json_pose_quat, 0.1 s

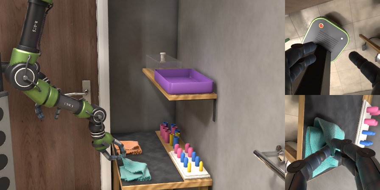R 334 -326 828, 66 -30 -68, 62 -28 73, 0, tips 0 -7 146, 12 5 147, -12 5 148. L 257 61 955, 0 0 -100, 45 -89 0, 56, tips 0 37 145, 12 -36 147, -12 -36 146. Base. Camera -812 -1319 1480, 77 59 -24, 61 -79 0
{"right": {"position": [0.334, -0.326, 0.828], "rotation": [0.335, 0.772, 0.497, 0.214], "gripper": 0.000, "thumb": [0.000, -0.007, 0.146], "index": [0.012, 0.005, 0.147], "middle": [-0.012, 0.005, 0.148]}, "left": {"position": [0.257, 0.061, 0.955], "rotation": [0.000, 0.973, 0.232, 0.002], "gripper": 0.056, "thumb": [0.000, 0.037, 0.145], "index": [0.012, -0.036, 0.147], "middle": [-0.012, -0.036, 0.146]}, "base": [0.000, 0.000, 0.000]}

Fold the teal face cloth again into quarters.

{"right": {"position": [0.333, -0.327, 0.828], "rotation": [0.334, 0.771, 0.498, 0.214], "thumb": [0.000, 0.010, 0.138], "index": [0.012, -0.008, 0.141], "middle": [-0.012, -0.009, 0.141]}, "left": {"position": [0.258, 0.061, 0.955]}}
